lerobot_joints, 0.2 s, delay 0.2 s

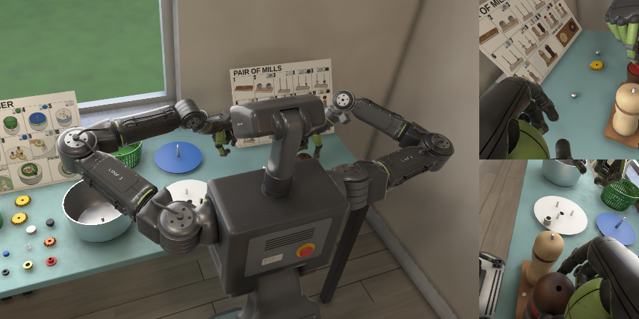R joints 74 83 -66 120 126 -75 -29, 307 -253 179, -30 11 -95, 35 94 0, 31, tips 15 15 124, 15 76 125, 6 45 62, -10 43 56, -22 42 51. L joints 103 38 -91 120 93 -49 48, 370 -26 217, -28 -28 -92, -71 70 0, 13, tips 18 -27 107, 17 -67 108, 6 -44 74, -10 -40 66, -22 -39 59. Torso joints 368. Base. Camera -544 342 1079, 68 -30 -67, -35 -94 6
{"right_j1.pos": 74.2, "right_j2.pos": 83.3, "right_j3.pos": -66.0, "right_j4.pos": 120.0, "right_j5.pos": 126.4, "right_j6.pos": -75.2, "right_j7.pos": -28.9, "right_grip.pos": 32, "right_thumb_x.pos": 15.2, "right_thumb_y.pos": 14.7, "right_thumb_z.pos": 124.2, "right_index_x.pos": 15.3, "right_index_y.pos": 76.2, "right_index_z.pos": 125.4, "right_middle_x.pos": 6.5, "right_middle_y.pos": 45.0, "right_middle_z.pos": 62.2, "right_ring_x.pos": -9.9, "right_ring_y.pos": 42.9, "right_ring_z.pos": 56.4, "right_little_x.pos": -21.7, "right_little_y.pos": 41.7, "right_little_z.pos": 50.8, "left_j1.pos": 102.8, "left_j2.pos": 38.0, "left_j3.pos": -91.1, "left_j4.pos": 119.7, "left_j5.pos": 93.3, "left_j6.pos": -49.1, "left_j7.pos": 48.4, "left_grip.pos": 13, "left_thumb_x.pos": 17.6, "left_thumb_y.pos": -27.2, "left_thumb_z.pos": 106.5, "left_index_x.pos": 17.3, "left_index_y.pos": -66.5, "left_index_z.pos": 107.6, "left_middle_x.pos": 6.2, "left_middle_y.pos": -43.7, "left_middle_z.pos": 74.1, "left_ring_x.pos": -9.6, "left_ring_y.pos": -39.9, "left_ring_z.pos": 66.1, "left_little_x.pos": -21.5, "left_little_y.pos": -38.8, "left_little_z.pos": 59.5, "t1.pos": 368.0, "forward.pos": 0.0, "left.pos": 0.0, "turn_left.pos": 0.0}

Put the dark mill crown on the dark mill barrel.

{"right_j1.pos": 73.3, "right_j2.pos": 83.6, "right_j3.pos": -66.4, "right_j4.pos": 120.2, "right_j5.pos": 126.0, "right_j6.pos": -74.5, "right_j7.pos": -29.7, "right_grip.pos": 16, "right_thumb_x.pos": 15.9, "right_thumb_y.pos": 33.2, "right_thumb_z.pos": 121.2, "right_index_x.pos": 17.0, "right_index_y.pos": 58.2, "right_index_z.pos": 121.7, "right_middle_x.pos": 6.5, "right_middle_y.pos": 45.0, "right_middle_z.pos": 62.1, "right_ring_x.pos": -10.0, "right_ring_y.pos": 43.1, "right_ring_z.pos": 56.4, "right_little_x.pos": -21.0, "right_little_y.pos": 40.9, "right_little_z.pos": 51.2, "left_j1.pos": 102.8, "left_j2.pos": 38.0, "left_j3.pos": -91.1, "left_j4.pos": 119.7, "left_j5.pos": 93.3, "left_j6.pos": -49.1, "left_j7.pos": 48.4, "left_grip.pos": 13, "left_thumb_x.pos": 16.9, "left_thumb_y.pos": -27.2, "left_thumb_z.pos": 105.7, "left_index_x.pos": 16.8, "left_index_y.pos": -66.5, "left_index_z.pos": 107.5, "left_middle_x.pos": 6.1, "left_middle_y.pos": -43.8, "left_middle_z.pos": 74.2, "left_ring_x.pos": -9.7, "left_ring_y.pos": -39.8, "left_ring_z.pos": 66.1, "left_little_x.pos": -21.3, "left_little_y.pos": -38.7, "left_little_z.pos": 59.5, "t1.pos": 368.0, "forward.pos": 0.0, "left.pos": 0.0, "turn_left.pos": 0.0}
